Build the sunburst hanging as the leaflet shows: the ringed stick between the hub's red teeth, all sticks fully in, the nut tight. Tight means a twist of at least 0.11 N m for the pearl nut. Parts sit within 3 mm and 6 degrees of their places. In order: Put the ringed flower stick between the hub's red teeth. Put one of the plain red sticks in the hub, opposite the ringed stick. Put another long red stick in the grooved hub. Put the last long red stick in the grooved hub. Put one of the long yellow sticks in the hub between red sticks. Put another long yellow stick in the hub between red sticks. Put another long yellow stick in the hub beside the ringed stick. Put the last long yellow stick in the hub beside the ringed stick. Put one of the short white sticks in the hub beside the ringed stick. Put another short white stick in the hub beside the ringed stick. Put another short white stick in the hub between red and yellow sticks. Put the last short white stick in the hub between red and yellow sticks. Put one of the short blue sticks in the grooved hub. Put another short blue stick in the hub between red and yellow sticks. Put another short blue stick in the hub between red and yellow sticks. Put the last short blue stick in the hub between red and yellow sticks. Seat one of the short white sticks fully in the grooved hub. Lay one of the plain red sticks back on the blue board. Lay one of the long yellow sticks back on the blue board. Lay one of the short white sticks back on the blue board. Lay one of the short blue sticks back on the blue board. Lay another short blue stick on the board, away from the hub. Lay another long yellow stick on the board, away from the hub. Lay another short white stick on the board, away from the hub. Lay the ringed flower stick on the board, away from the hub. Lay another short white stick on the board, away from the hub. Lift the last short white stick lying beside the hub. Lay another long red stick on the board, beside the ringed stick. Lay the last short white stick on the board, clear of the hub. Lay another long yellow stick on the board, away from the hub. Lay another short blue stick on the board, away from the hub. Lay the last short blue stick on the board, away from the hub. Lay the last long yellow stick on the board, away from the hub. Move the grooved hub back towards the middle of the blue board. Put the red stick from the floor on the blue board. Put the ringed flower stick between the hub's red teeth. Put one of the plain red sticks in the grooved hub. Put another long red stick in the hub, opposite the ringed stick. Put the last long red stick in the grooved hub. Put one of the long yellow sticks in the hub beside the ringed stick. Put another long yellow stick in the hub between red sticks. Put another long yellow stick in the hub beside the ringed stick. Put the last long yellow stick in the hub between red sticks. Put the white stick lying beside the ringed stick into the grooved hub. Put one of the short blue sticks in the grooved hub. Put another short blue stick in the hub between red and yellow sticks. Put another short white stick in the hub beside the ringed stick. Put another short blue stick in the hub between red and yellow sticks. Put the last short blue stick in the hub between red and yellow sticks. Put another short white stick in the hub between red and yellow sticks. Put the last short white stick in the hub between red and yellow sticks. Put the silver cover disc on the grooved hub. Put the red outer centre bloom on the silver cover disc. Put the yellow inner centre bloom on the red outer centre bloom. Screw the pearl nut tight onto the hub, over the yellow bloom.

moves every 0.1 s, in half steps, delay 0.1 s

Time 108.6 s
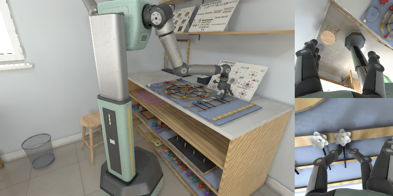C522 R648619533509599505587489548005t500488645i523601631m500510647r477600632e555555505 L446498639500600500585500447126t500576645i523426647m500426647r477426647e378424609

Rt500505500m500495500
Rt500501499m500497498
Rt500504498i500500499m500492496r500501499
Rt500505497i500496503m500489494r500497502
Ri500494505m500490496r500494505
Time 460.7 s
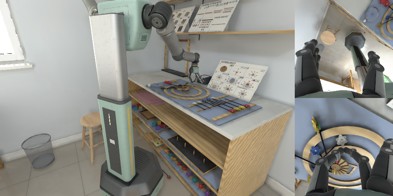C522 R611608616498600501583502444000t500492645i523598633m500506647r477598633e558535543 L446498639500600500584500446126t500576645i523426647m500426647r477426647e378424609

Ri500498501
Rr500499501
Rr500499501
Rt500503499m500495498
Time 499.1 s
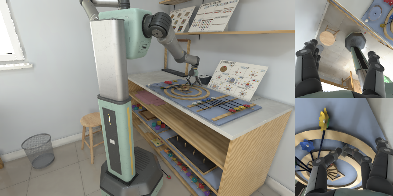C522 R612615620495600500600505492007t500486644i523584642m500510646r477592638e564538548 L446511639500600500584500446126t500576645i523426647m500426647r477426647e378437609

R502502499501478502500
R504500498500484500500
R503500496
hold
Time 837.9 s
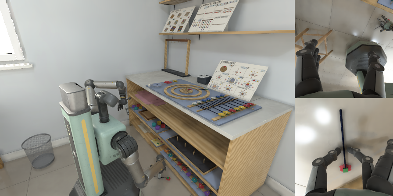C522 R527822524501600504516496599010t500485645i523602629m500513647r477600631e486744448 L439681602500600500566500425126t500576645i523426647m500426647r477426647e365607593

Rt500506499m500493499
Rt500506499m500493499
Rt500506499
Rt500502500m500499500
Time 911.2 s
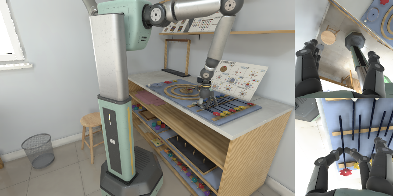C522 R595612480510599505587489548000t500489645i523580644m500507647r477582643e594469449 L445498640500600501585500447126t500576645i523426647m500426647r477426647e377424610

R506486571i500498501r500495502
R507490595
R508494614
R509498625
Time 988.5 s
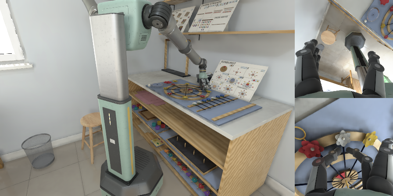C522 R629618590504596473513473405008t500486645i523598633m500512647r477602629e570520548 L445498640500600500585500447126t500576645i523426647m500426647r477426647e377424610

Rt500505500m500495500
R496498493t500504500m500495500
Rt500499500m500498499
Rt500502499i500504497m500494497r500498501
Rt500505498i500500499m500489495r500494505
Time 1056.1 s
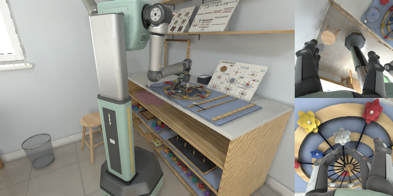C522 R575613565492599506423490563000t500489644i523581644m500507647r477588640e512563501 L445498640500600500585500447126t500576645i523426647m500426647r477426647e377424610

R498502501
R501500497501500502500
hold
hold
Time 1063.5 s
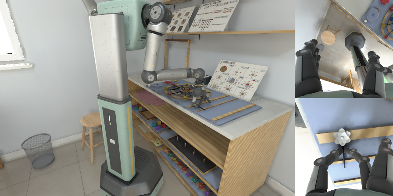C522 R592619502510599505587489548000t500489644i523591639m500507646r477591639e502562489 L445498640500600500585500447126t500576645i523426647m500426647r477426647e377424610

R502486499
R502476499i500497502r500497502
R498466501i500497502r500496502
R494464514500492500500
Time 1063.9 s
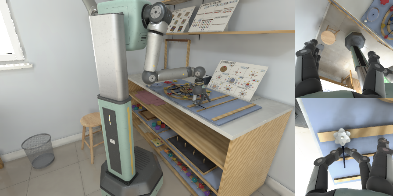C522 R592615502510599505587489548000t500489644i523588641m500507646r477587641e504562481 L445498640500600500585500447126t500576645i523426647m500426647r477426647e377424610

R490468534500484500500
R479476562501474502500r500497502
R472486588501464502500r500496502
R466492606501454502500
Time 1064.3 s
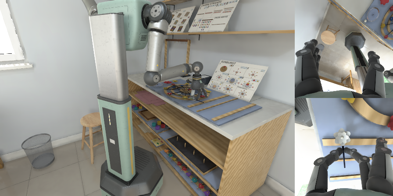C522 R587610515509599506576489564000t500489644i523586642m500507646r477583643e508561471 L445498640500600500585500447126t500576645i523426647m500426647r477426647e377424610

R462498617503448501500r500499500
R461500620503448501500r500498500e537508520
R461500623503448501500e544510530
R462498622503448501500m500491497r500496501e540510545
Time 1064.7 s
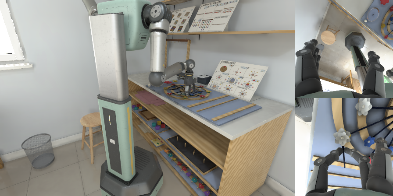C522 R579610541506599509546490588000t500489644i523586642m500507646r477580644e517562474 L445498640500600500585500447126t500576645i523426647m500426647r477426647e377424610

R461500623503448501500
R461504623503448501500
R462508617503450501500
R467510604503456501500
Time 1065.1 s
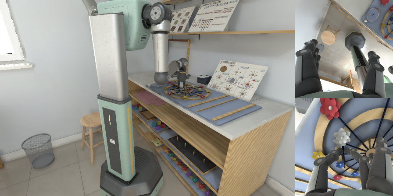C522 R570611568502599510509490599000t500489645i523586642m500507647r477577645e523564488 L445498640500600500585500447126t500576645i523426647m500426647r477426647e377424610

R473514580501464502500
R480512555501476502500
R489508528503486501500
R496504509
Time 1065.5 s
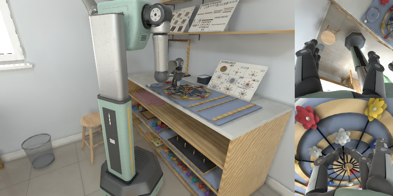C522 R565614581499600510489490599000t500489645i523586642m500507647r477577645e523564498 L445498641500600500585500447126t500576645i523426647m500426647r477426647e377424610

hold
hold
hold
hold
hold
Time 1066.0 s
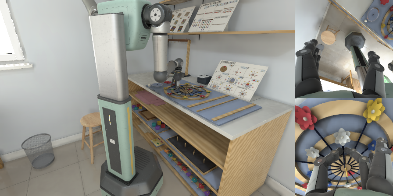C522 R565614582499599511489489599000t500489645i523586642m500507647r477577645e522564499 L445498640500600500585500447126t500576645i523426647m500426647r477426647e377424610

Ri500502499m500491496r500505498
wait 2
Ri500502499r500505498
Rr500505498
Rr500505497
Ri500502499r500505497
hold
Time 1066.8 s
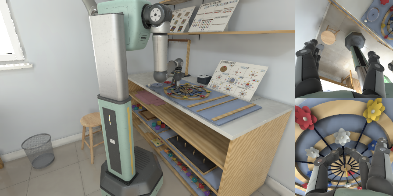C522 R565614582499599511489489599000t500489645i523589640m500507647r477587640e522564499 L445498640500600500585500447126t500576645i523426647m500426647r477426647e377424610

hold
R501508502500498500500
R500516504
R500518504500498500500
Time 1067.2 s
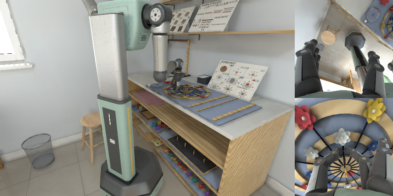C522 R565616583499599510488490599000t500489645i523590639m500507647r477589639e521564500 L445498640500600500585500447126t500576645i523426647m500426647r477426647e377424610

R502514499
R503510496
R501506497
R504504498
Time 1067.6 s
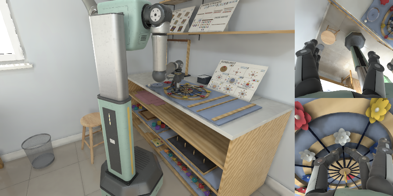C522 R566618583499599510487490599000t500489645i523590639m500507647r477589639e520563501 L445498640500600500585500447126t500576645i523426647m500426647r477426647e377424610

R508500498
hold
hold
hold
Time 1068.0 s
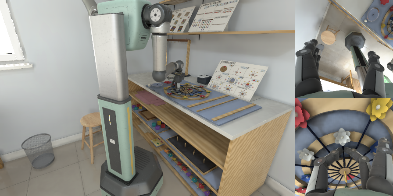C522 R567618583499599510487490599000t500489645i523590639m500507647r477589639e520563501 L445498640500600500585500447126t500576645i523426647m500426647r477426647e377424610

Rt500503499i500501499m500495498r500502499
Rt500501500i500501500m500499500r500501500
Rt500499500m500501500r500499500
Rr500498501
Rt500499500i500499501m500501500
Rt500498500
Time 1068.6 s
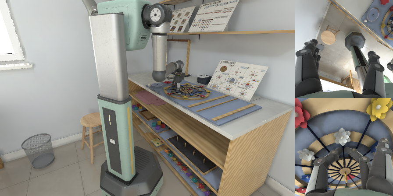C522 R567618583499599510487490599003t500487645i523590639m500508647r477589639e520563501 L445498640500600500585500447126t500576645i523426647m500426647r477426647e377424610

Rt500494499i500501499m500505499r500501499
Rt500493500i500506495m500508499r500507495
Ri500507495r500510493
Rt500498500i500509493
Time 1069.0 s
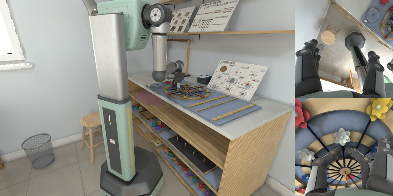C522 R567618583499599510487490599013t500482645i523592637m500513646r477592637e520563501 L445498640500600500585500447126t500576645i523426647m500426647r477426647e377424610

Ri500508494r500507494
Rt500501500r500505496
R501492497i500503497
R501478497i500502498
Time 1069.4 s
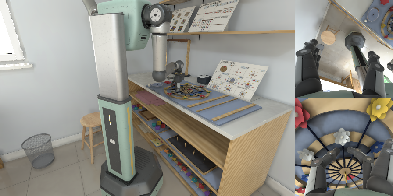C522 R567618583499599510487490599017t500481645i523601631m500517646r477602630e520563501 L445498640500600500585500447126t500576645i523426647m500426647r477426647e377424610

R503462492500502500500
R506448486500504500500i500504496
R518444460497510499500
R533450428494518501500
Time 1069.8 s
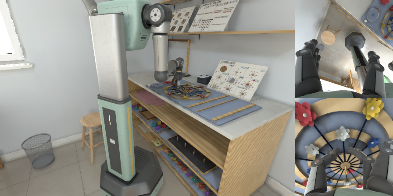C522 R568609580499599510490490599017t500482645i523600631m500517646r477603629e526564496 L445498640500600500585500447126t500576645i523426647m500426647r477426647e377424610

R543464403492524502500
R548480391491528500500e526494436
R549490388491530500500e520492436
R548496391491528500500e511492445
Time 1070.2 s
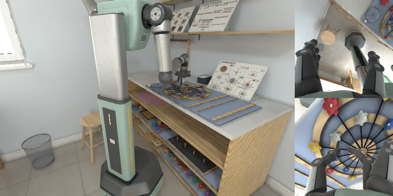C522 R579602556501600504512496599017t500482645i523600632m500517646r477603629e531562482 L445498640500600500585500447126t500576645i523426647m500426647r477426647e377424610

R538498411492522502500
R523500444494514501500
R513500471496508500500
hold
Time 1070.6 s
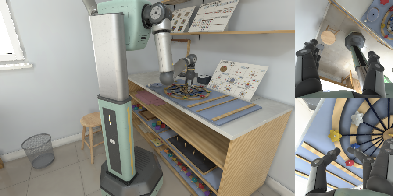C522 R584602543500600500523500597017t500482645i523600632m500517646r477603629e531562476 L445498640500600500585500447126t500576645i523426647m500426647r477426647e377424610

hold
hold
hold
Rt500497501m500503501
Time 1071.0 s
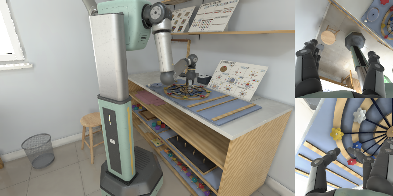C522 R585603542500600499524501597018t500482645i523600632m500517647r477603629e531561475 L445498640500600500585500447126t500576645i523426647m500426647r477426647e377424610

Rt500483505m500516504
Rt500463506m500537505
Rt500453501i500503498m500549500
Rt500457497m500543496
Rt500472495i500503497
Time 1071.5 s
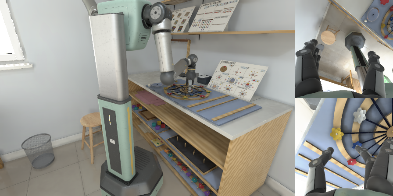C522 R585603542500600499524501597091t500447651i523601631m500556651r477603629e531561475 L445498640500600500585500447126t500576645i523426647m500426647r477426647e377424610

Rt500483495i500501499
hold
hold
R501502497t500501499m500497500
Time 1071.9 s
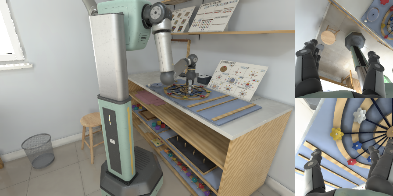C522 R585603542500600499524501597126t500426646i523602629m500573647r477603629e531561475 L445498640500600500585500447126t500576645i523426647m500426647r477426647e377424610

R501504497t500505500m500493500
Rt500509500m500491500
Rt500510499m500490499
Rt500510499m500490499
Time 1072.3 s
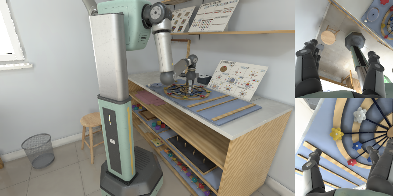C522 R585603542500600499524501597115t500432646i523602629m500565647r477603629e531562476 L445498640500600500585500447126t500576645i523426647m500426647r477426647e377424610

Rt500508499m500489499
Rt500506500m500489500
Rt500506500m500489500
Rt500506500m500489499 B501500506
